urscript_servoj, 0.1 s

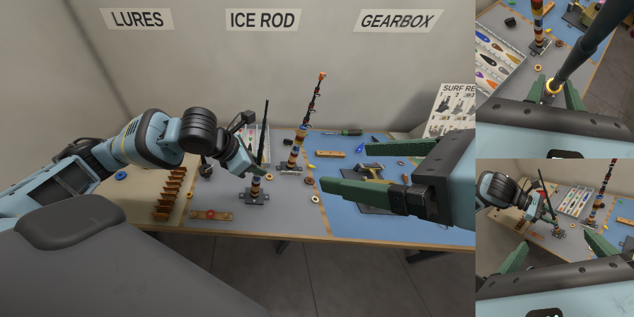R joints 119 47 -60 135 85 -67 33, 414 -51 332, 38 68 -63, 87 -49 0, 110. L joints 87 48 -54 130 59 -72 27, 497 113 166, 48 -49 -73, -72 -70 -1, 38. Torso joints 361. Base. Head 26 46. Camera 203 35 504, 63 30 -72, 44 -90 0
servoj([2.0824, 0.8124, -1.0391, 2.3647, 1.4817, -1.1672, 0.5714]) # right
rq_move(1) # right
servoj([1.5160, 0.8333, -0.9464, 2.2641, 1.0326, -1.2596, 0.4632]) # left
rq_move(168) # left
set_torso([0.361])
set_base([0.000, 0.000, 0.0000])
set_head([0.4520, 0.8000])

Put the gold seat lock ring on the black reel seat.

servoj([1.5158, 0.8332, -0.9466, 2.2648, 1.0312, -1.2598, 0.4637]) # left
rq_move(154) # left
